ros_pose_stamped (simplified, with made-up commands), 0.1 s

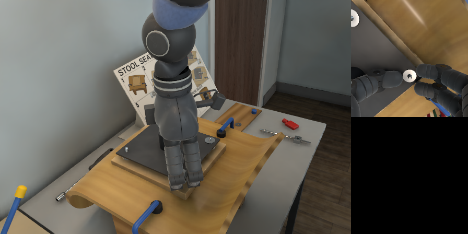R 493 -517 228, -1 0 -100, 12 99 0, 18, tips 0 -22 159, 15 19 160, -15 19 160. Base. Camera 601 -107 625, -21 -81 -54, -95 29 -7
pose: {position: {x: 0.4935, y: -0.5170, z: 0.2283}, orientation: {x: -0.062, y: -0.998, z: 0.000, w: 0.003}}
gripper: {position: 0.0184}
thumb: {thumb_x: 0.0000, thumb_y: -0.0220, thumb_z: 0.1589}
index: {index_x: 0.0152, index_y: 0.0192, index_z: 0.1604}
middle: {middle_x: -0.0152, middle_y: 0.0185, middle_z: 0.1603}
base: {forward: 0.0000, left: 0.0000, turn_left: 0.000}

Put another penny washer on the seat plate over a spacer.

pose: {position: {x: 0.4934, y: -0.5175, z: 0.2303}, orientation: {x: -0.063, y: -0.998, z: -0.001, w: 0.002}}
gripper: {position: 0.0223}
thumb: {thumb_x: 0.0000, thumb_y: -0.0254, thumb_z: 0.1596}
